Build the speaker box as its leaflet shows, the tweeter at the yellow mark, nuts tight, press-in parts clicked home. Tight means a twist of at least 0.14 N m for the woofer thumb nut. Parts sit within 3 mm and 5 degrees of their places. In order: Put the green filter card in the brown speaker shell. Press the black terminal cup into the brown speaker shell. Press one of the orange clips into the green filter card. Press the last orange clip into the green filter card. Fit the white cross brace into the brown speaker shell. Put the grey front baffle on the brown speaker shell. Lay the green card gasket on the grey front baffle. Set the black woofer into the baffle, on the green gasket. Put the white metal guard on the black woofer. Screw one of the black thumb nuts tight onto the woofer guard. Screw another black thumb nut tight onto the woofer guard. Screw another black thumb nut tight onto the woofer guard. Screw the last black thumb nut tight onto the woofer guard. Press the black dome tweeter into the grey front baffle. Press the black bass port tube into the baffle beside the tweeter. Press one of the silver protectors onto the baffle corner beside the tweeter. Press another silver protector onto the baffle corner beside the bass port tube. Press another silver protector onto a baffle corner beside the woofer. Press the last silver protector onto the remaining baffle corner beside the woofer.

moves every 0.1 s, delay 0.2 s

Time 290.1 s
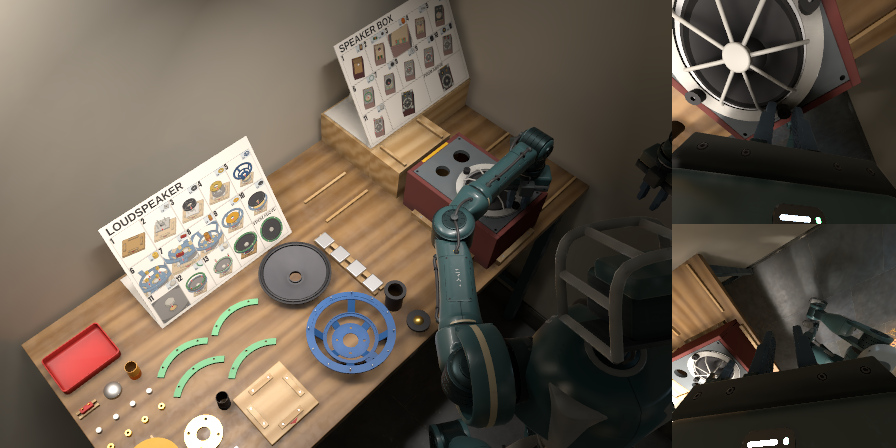C554 R675780474500600500552500414026e732747432 L613819499501600498600499505023e562768445

L501500500499444501500
L500500500499444501500e500499500
L500500500499444501500
L499500500499444501500
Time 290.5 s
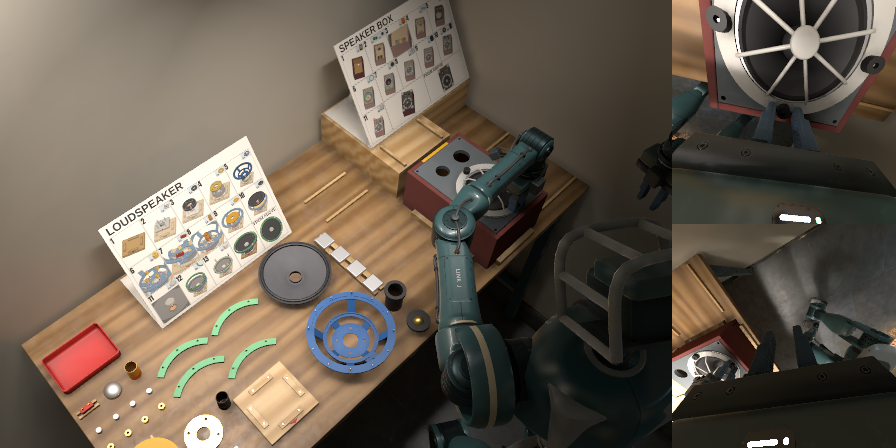C554 R675779474500600500552500414026e732747432 L614819499501600498563501577023e563768445

L500501500499444501500e499499499
L500500500499443501500
L500499500499444501500
L500499500499444501500
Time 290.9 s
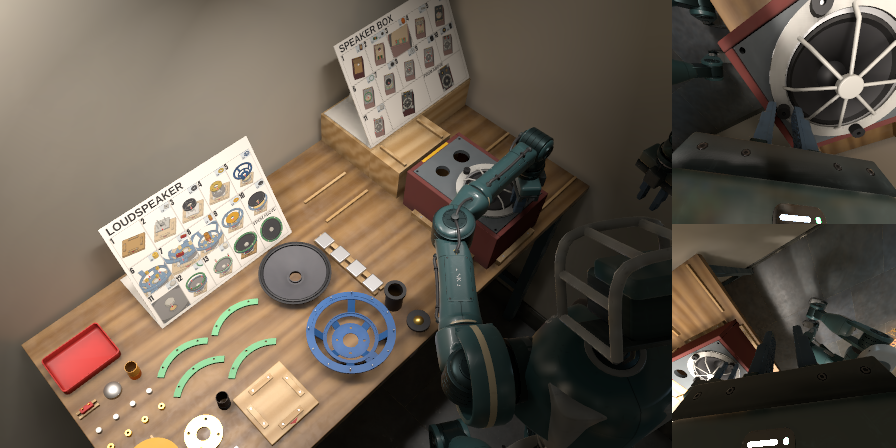C554 R675780474500600500552500414026e732747432 L613819500501600498474502597023e562768445

L500500500499443501500e500499500
L500501500499444501500
L500500500499444501500
L500500500499445501500e499498499
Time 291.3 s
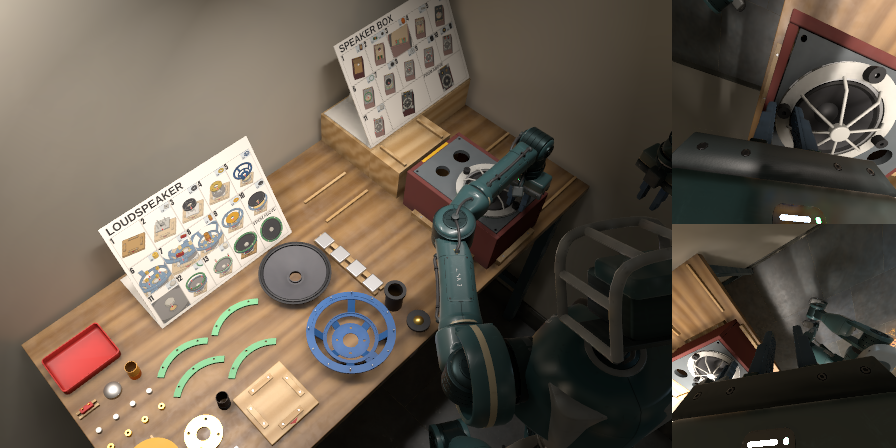C554 R675779474500600500552500414026e732747432 L613818500501600498416502554023e562768445

L500500500499444501500
L500500500500444501500
L500501500500444501500
L500500500499444501500e500498499
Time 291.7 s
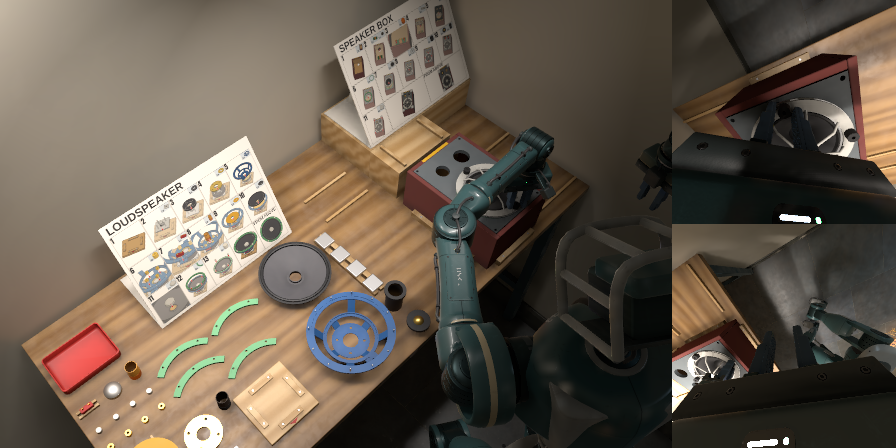C554 R675780474500600500552500414026e732747432 L613819500501600498407500464023e563768445

L500500500499443500500
L500499500499443501500
L500499500499444501500
L500500500500444501500e499498500
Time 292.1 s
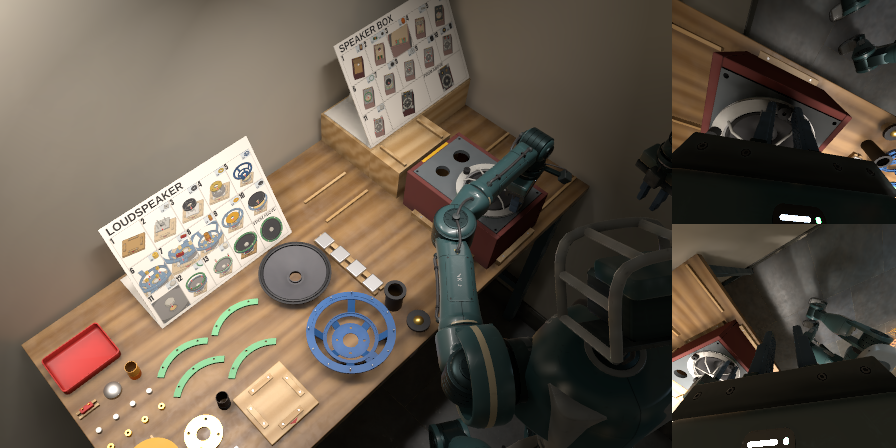C554 R675780474500600500552500414026e732747432 L613819500501600498454499411023e562767445

L500500500500449501500
L500500500500467500500
hold
L500500500500498500500
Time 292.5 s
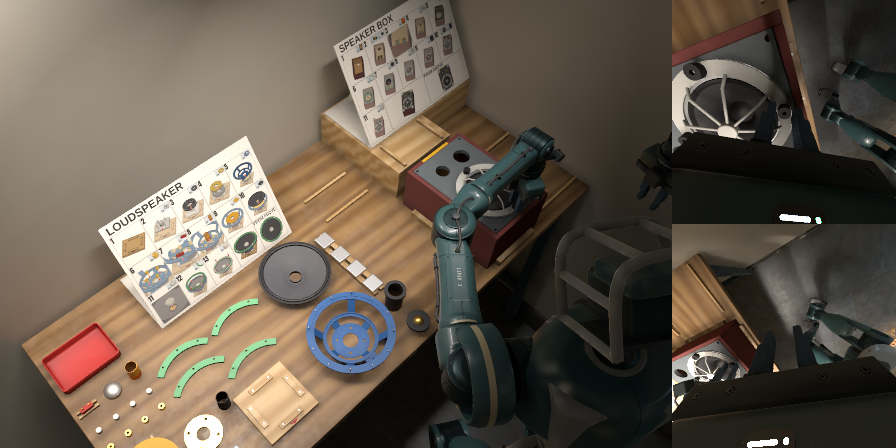C554 R675780474500600500552500414026e732747432 L613819499501600498532498405023e562767445

hold
hold
L500500500500500500491
hold
hold
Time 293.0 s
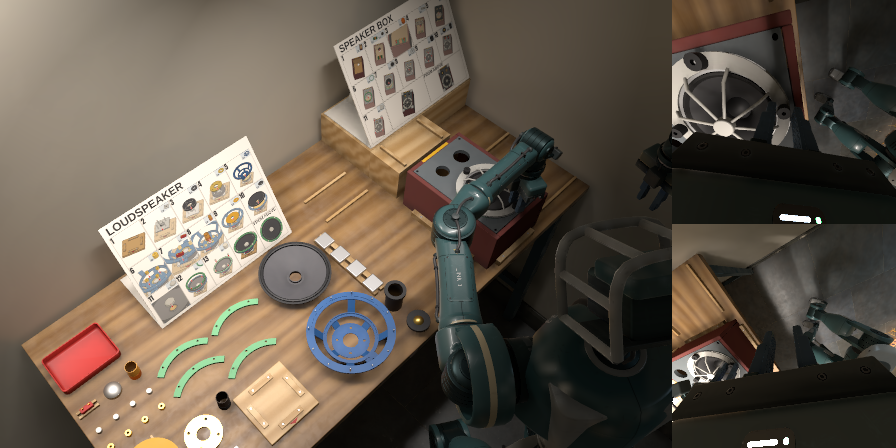C554 R675780474500600500552500414026e732747432 L613819499501600498533498406023e562767445

L500500500500501500494
hold
hold
L500500500500503500500
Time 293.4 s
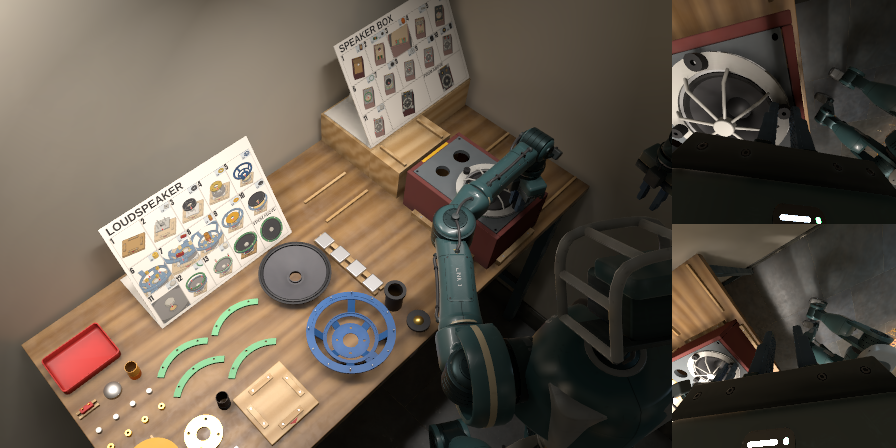C554 R675780474500600500552500414026e732747432 L613819499501600498533498406017e562767445

L500500500500523500500
L500500500500544499500
L500500500501554499500e499498500
L500500500501555499500
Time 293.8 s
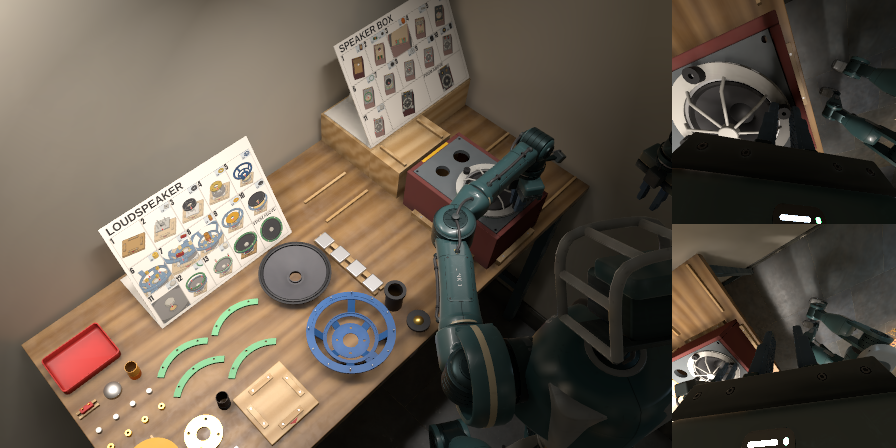C554 R675780474500600500552500414026e732747432 L613819499501600498500498400017e563768445

L500500500501557499500
L500500500501556499500
L500500500501557499500e501498501
L500500500501556499500
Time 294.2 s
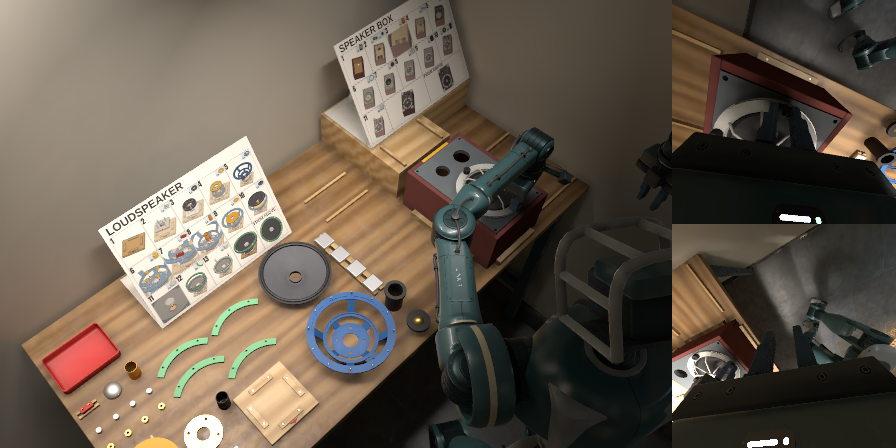C554 R675780474500600500552500414026e732747432 L613819499501600498426500433017e562768445

L500500500501556499500
L500500500501556499500
L500500500501556499500e501498501
L500500500501556499500
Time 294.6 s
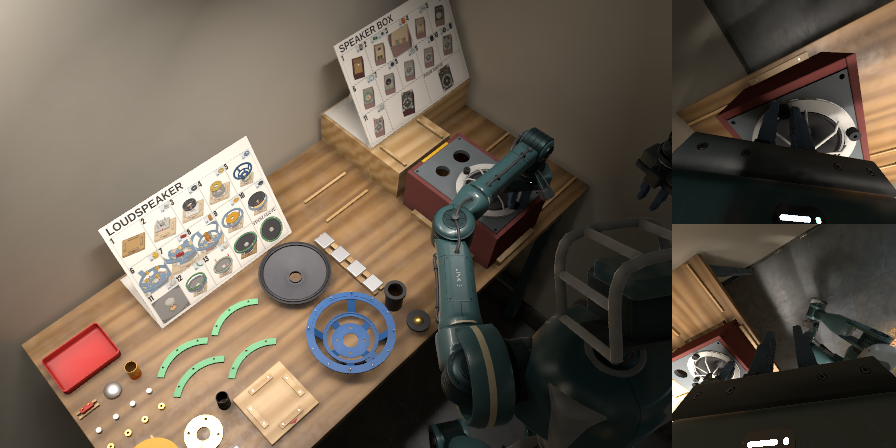C554 R675780474500600500552500414026e732747432 L613819499501600498400501499017e562768445

L500500500501557499500
L500500500500556499500
L501500500500556499500e502499500
L501500500501557499500
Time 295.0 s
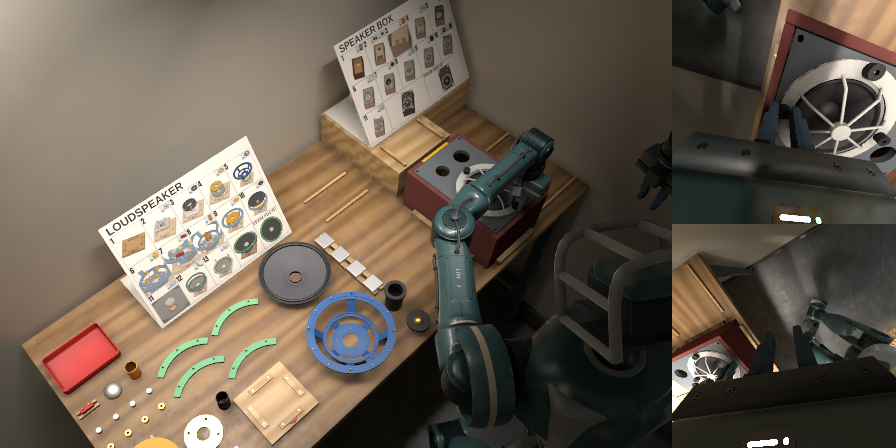C554 R675780474500600500552500414026e732748432 L613819499501600498440502580017e562768445

L501500500501557499500
L501500500501557499500
L501500500500556499500e500498499
L501500500500556499500
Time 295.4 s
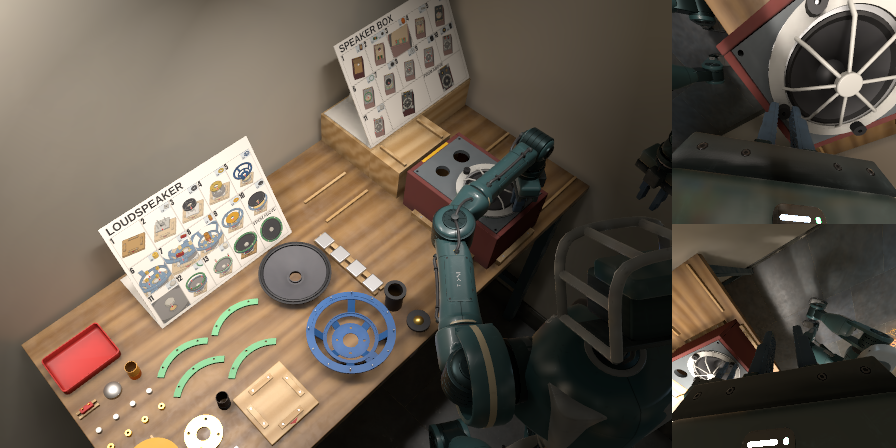C554 R675780474500600500552500414026e732747432 L613819499500600498509502600017e562768445

L501500500501556499500
L501499500501556498500
L500499500501556498500
L500500500501556499500e499498500
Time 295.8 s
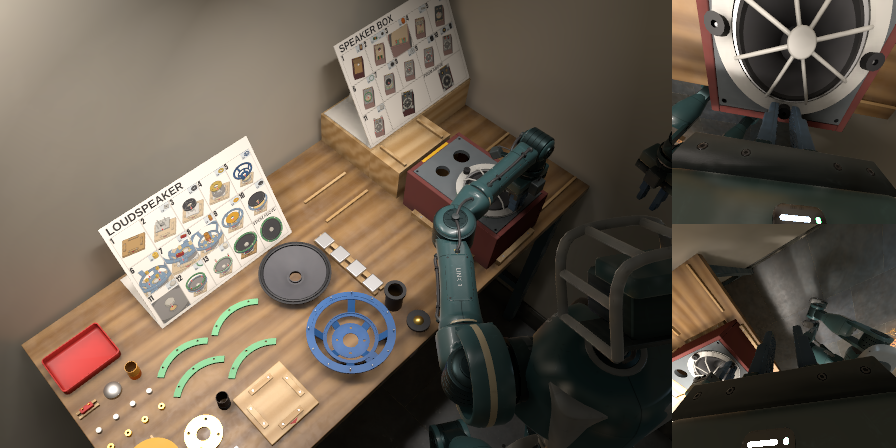C554 R675780474500600500552500414026e732747432 L613819499500600498586501551017e563768445

L500500500501556499500
L500500500501553499500
L500499500500533499500
hold
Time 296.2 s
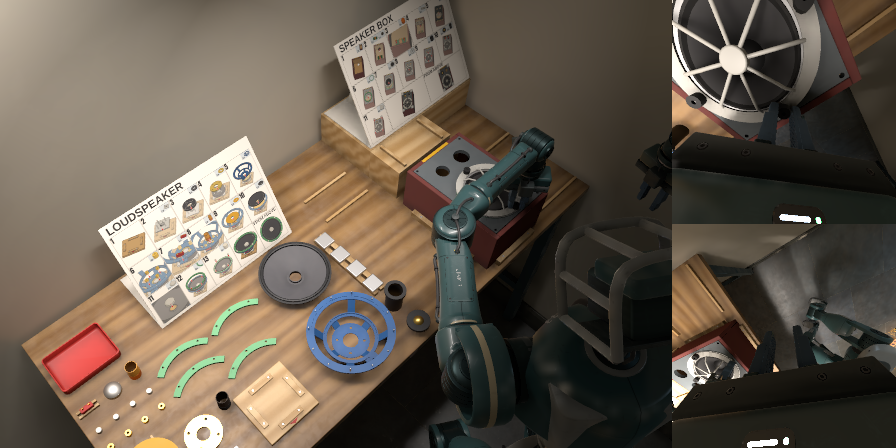C554 R675780474500600500552500414026e732747432 L613819499500600499596499472017e562768445

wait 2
L500499500500500500500
L500499500500500500510
L500499500500500500506
hold
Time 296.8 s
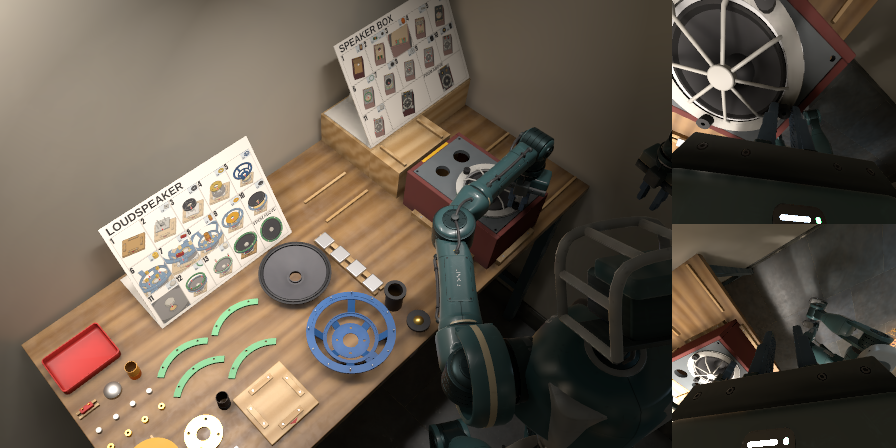C554 R675780474500600500552500414026e732747432 L613819499501600498593499462017e563768445

hold
L500501500500497500500
L500501500500477500500
L500500500499456500500e498498499
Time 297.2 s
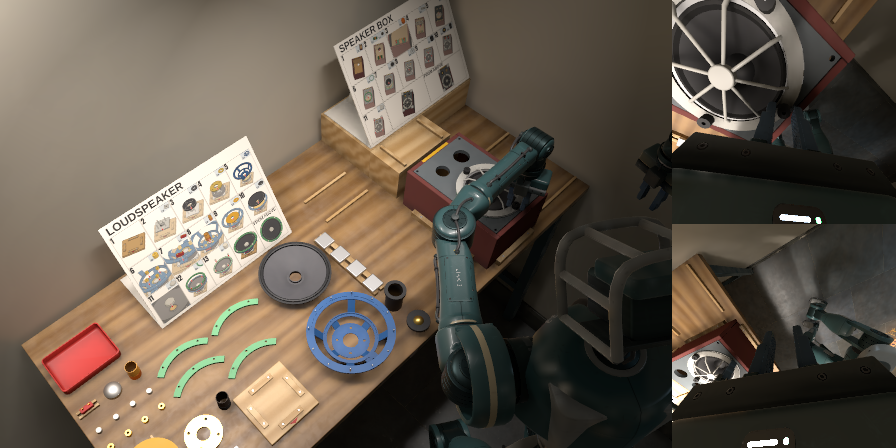C554 R675780474500600500552500414026e732747432 L613818500501600498593499463023e563768445

L500500500499446501500
L500500500499444501500
L500500500499444501500
L499500500499444501500e501498501
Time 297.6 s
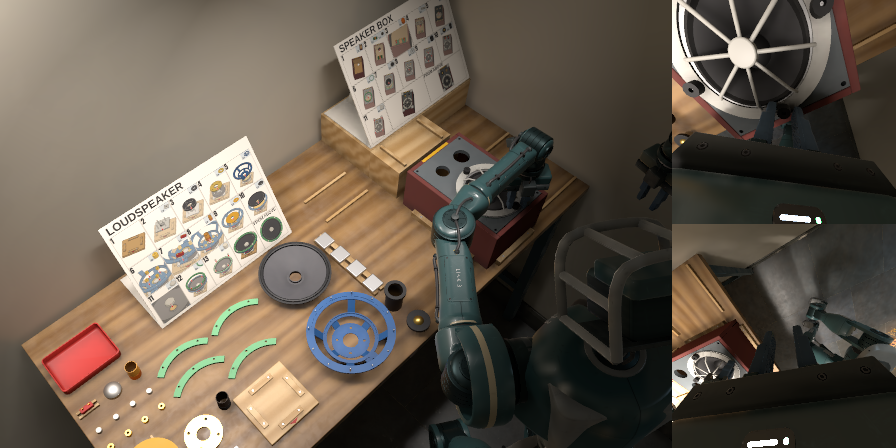C554 R675780474500600500552500414026e732747432 L613819500501600498597499526023e562768445

L500500500499444501500
L500500500499444501500
L500500500499444501500
L500500500499444501500e500499500
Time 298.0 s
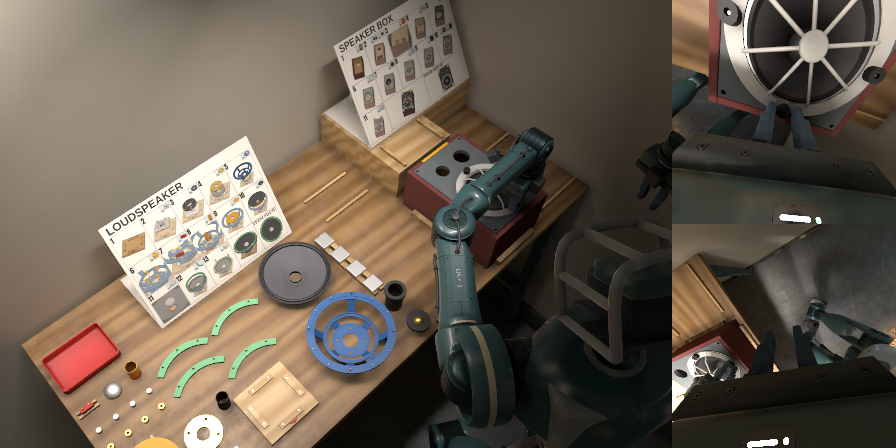C554 R675780474500600500552500414026e732747432 L613819500501600498555501584023e562768445

L501500499499443501500
L500500500499443501500
L500501500499444501500e499498499
L500500500499444501500
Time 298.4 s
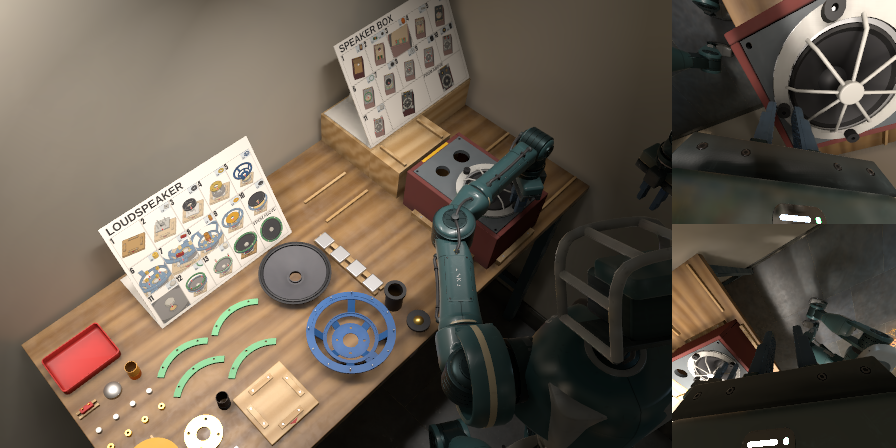C554 R675780474500600500552500414026e732747432 L613819499501600498465502593023e562768445

L500499500499444501500
L500499500499444501500
L500500500499444501500e500500500
L500501500499444501500
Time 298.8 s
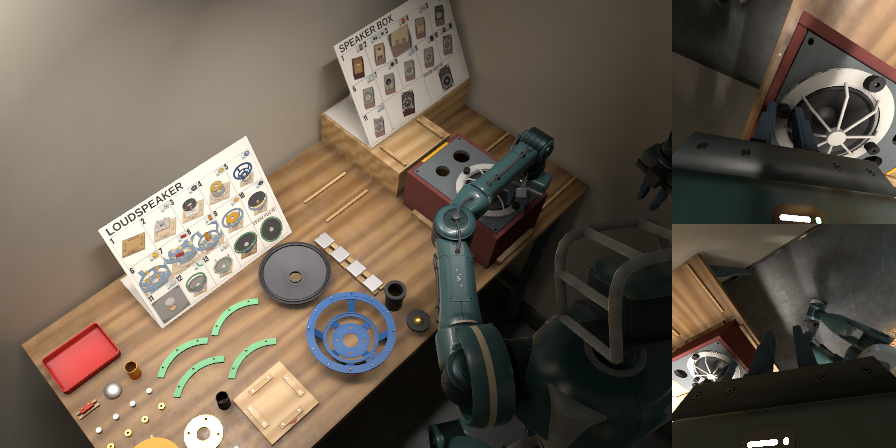C554 R675780474500600500552500414026e732747432 L613819499501600498411502546023e563768445

L500501500500444501500
L500500500500444501500e499498500
L500499500499444501500
L500499500499444501500
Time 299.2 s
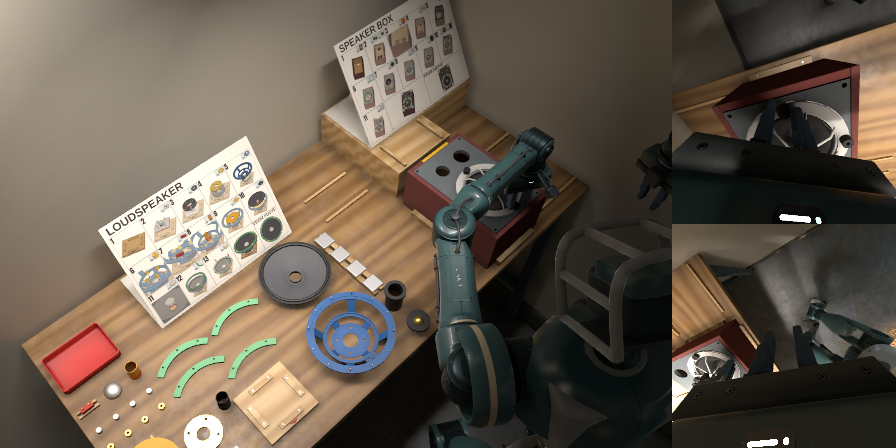C554 R675780474500600500552500414026e732747432 L613819499501600498411500455023e562768445

L500500500499445500500e500498501
L499501500499444501500
L499500500500444501500
L501500500500448501500
